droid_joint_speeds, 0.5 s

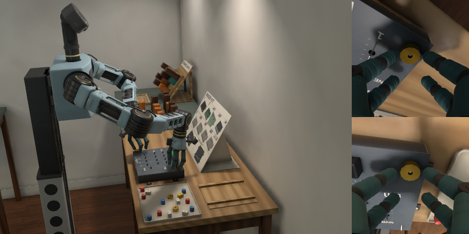R joints 62 34 -84 84 -105 86 -48, 451 -161 66, -19 -2 -98, 13 -99 0, 30, tips 18 -23 131, 19 23 131, -19 23 131, -19 -22 131. L joints 60 31 -102 121 45 -89 38, 316 77 65, 16 11 -98, -53 85 0, 30, tips 18 23 131, 19 -23 131, -19 -23 131, -19 23 131. Torso joints 832. Base. Camera 181 -1826 902, 16 93 -34, 98 -18 -4

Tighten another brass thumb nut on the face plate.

[0.19, -0.01, -0.31, 0.16, -0.26, -0.08, -1.94, 0.73, 0.000, 0.000, 0.000, 0.000, 0.000, 0.000, 0.000, 0.000, 0.000, 0.000, 0.000, 0.000, -0.38, -0.04, 0.47, -0.17, 0.21, -0.33, 1.89, 0.73, 0.000, 0.000, 0.000, 0.000, 0.000, 0.000, 0.000, 0.000, 0.000, 0.000, 0.000, 0.000, -0.002, 0.000, 0.000, 0.000]
